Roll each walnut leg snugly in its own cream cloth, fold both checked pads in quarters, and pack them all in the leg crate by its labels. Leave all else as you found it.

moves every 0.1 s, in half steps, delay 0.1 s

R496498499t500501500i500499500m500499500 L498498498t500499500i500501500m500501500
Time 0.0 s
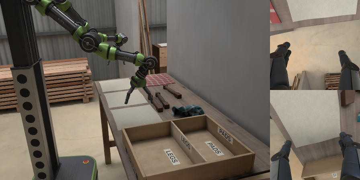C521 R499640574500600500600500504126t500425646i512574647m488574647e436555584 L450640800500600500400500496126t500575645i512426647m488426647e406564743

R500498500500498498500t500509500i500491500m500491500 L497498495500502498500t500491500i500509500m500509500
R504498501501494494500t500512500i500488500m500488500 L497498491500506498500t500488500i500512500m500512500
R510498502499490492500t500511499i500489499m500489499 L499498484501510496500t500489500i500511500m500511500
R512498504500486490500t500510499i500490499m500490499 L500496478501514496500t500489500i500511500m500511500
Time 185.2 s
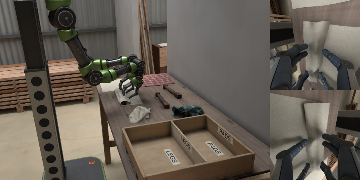C521 R478662654437577491427437474039t500471645i512528646m488528647e428611606 L472662682442578476577562515039t500528645i512472646m488472647e404611694

R488496497505502483500 L489496496505498483500
R486494499507502477500 L487494495507498477500
R482494497507502471500 L485494494507496471500
R482494497509504467500 L483496493509496467500
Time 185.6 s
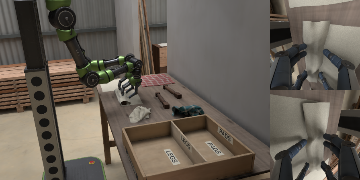C521 R477661654445583494421445473044t500469645i512530646m488530647e423613604 L471662681449583478582554517044t500531645i512470646m488470647e398613694

R483496495509504467500 L481496494509496467500
R481496494509504467500 L479496494510496465500
R481498494510504465500 L481498494510496465500
R479498494510504465500 L479498494510498465500
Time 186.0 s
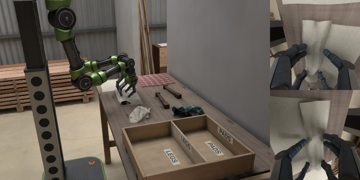C521 R475661654461592499412463472044t500469645i512530646m488530647e413616597 L468661681467592481591537521044t500531645i512470646m488470647e386616694

R479498494510504465500 L478498496510498465500
R480498492510504465500 L478498496510496465500
R481500493510504465500 L480500496510496465500
R481502493510504465500 L480502496510496465500
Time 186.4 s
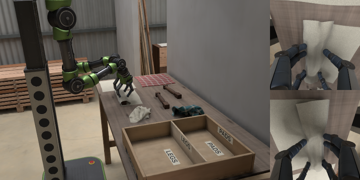C521 R472661653481598505405483473044t500469645i512530646m488530647e402617589 L466661680487598486596516524044t500531645i512470646m488470647e372617695

R483502495510504465500 L482502497510496465500
R483504495510502465500 L484504496510496465500
R485506494510502465500 L486508497510496465500
R489510496510502465500 L488510497510498465500
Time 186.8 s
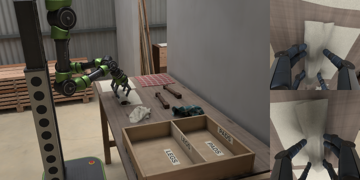C521 R470661652501599511403504475044t500469645i512530646m488530647e393616580 L463662680507599492596495527044t500531645i512470646m488470647e359616698

R491512496509504467500 L488512497509498467500
R493512497508504469500 L492512499507498471500
R494512498508502475500 L494512498506498474500
R496510499506500481500 L496510499504498480500
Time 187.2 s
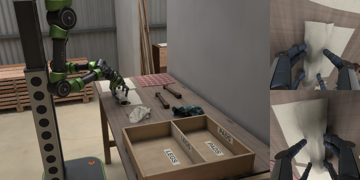C521 R469663651520597515406524477044t500469645i512530646m488530647e387614571 L462664679526597498593476528044t500531645i512470646m488470647e349614702

R498508499503500486500 L498508499503500486500
L498504499502500490500
R497502501501500496500
hold
